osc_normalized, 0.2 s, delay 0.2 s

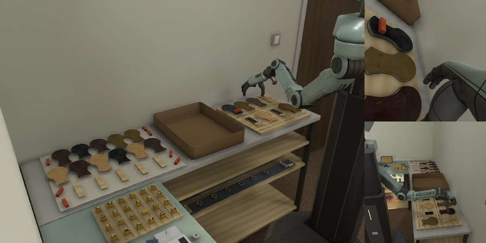R -122 -714 78, -22 -27 -94, 71 -70 4, 97, tips 19 -2 148, 31 115 150, 8 113 150, -13 49 78. Base. Camera 1323 687 879, -47 -75 -45, -84 54 -2

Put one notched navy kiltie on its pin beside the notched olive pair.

[0.217, 0.038, 0.156, 0.000, 0.000, 0.000, -0.73, 0.000, 0.000, 0.000, 0.000, 0.000, 0.000, 0.000, 0.000, 0.000, 0.000, 0.000, 0.000, 0.000, 0.000, 0.000]
